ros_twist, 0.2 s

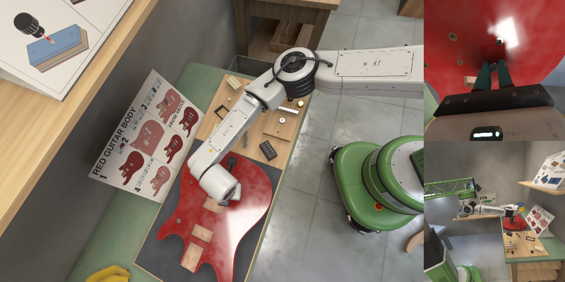R 873 64 925, 0 0 -100, -97 22 0, 20. Base. Camera 804 160 1678, 13 -37 -92, -98 8 -18

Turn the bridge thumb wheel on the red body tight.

twist: {linear: {x: 0.000, y: 0.000, z: 0.000}, angular: {x: 0.00, y: 0.00, z: -1.50}}
gripper: {position: 0.035}
cmd_vel: {linear: {x: 0.000, y: 0.000}, angular: {z: 0.00}}
